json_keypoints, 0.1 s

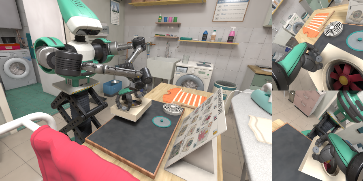R 459 -94 132, -1 0 -100, -100 -5 1, 35, tips 15 22 125, 24 72 126, 6 72 126, -10 40 66, -22 39 60. L 453 102 132, 0 0 -100, -39 -92 0, 34, tips 15 -22 125, 23 -71 125, 6 -71 125, -10 -40 66, -21 -39 60. Base. Camera 813 -636 498, -43 82 -38, 87 48 5
{"right": {"points": [460.2, -94.4, 252.3, 485.9, -92.7, 131.9, 431.4, -95.2, 132.6], "thumb": [15.5, 22.2, 124.6], "index": [23.7, 71.8, 126.0], "middle": [6.4, 71.7, 125.7], "ring": [-9.7, 40.2, 65.9], "little": [-21.5, 39.2, 59.5]}, "left": {"points": [452.7, 102.5, 252.5, 442.4, 77.3, 132.5, 463.4, 127.1, 132.4], "thumb": [15.1, -22.4, 124.6], "index": [23.5, -71.4, 125.0], "middle": [6.3, -71.4, 125.2], "ring": [-10.0, -40.1, 66.1], "little": [-21.3, -39.2, 59.8]}, "base": [0.0, 0.0, 0.000]}

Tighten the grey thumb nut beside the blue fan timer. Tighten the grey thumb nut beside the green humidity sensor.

{"right": {"points": [459.6, -96.1, 251.2, 480.8, -94.8, 131.3, 439.4, -96.3, 131.1], "thumb": [15.5, 27.2, 123.6], "index": [23.7, 67.8, 125.0], "middle": [6.4, 68.7, 124.7], "ring": [-9.8, 40.3, 66.0], "little": [-21.5, 39.6, 59.0]}, "left": {"points": [453.0, 102.6, 252.1, 446.3, 86.4, 132.1, 460.0, 118.0, 132.1], "thumb": [15.0, -33.4, 124.6], "index": [23.5, -60.4, 125.0], "middle": [6.3, -60.4, 125.2], "ring": [-10.0, -39.9, 66.4], "little": [-20.5, -38.6, 59.2]}, "base": [0.1, 0.0, 0.000]}
